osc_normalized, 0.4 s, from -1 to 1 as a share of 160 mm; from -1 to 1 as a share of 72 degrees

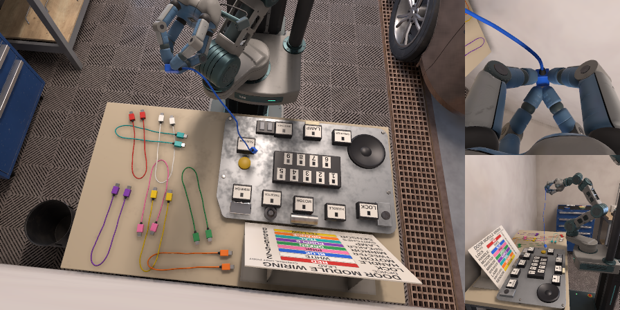R 422 -158 541, 88 -36 -31, -1 -66 75, 12, tips 0 -21 156, 23 0 156, 0 9 150, -10 0 151. Base. Camera 830 6 1074, -38 -3 -93, -11 99 1

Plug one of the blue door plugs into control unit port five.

[-0.020, -0.058, -0.014, 0.006, 0.003, -0.032, 1.00, 0.000, 0.000, 0.000, 0.000, 0.000, 0.000, 0.000, 0.000, 0.000, 0.000, 0.000, 0.000, 0.000, 0.000, 0.000]
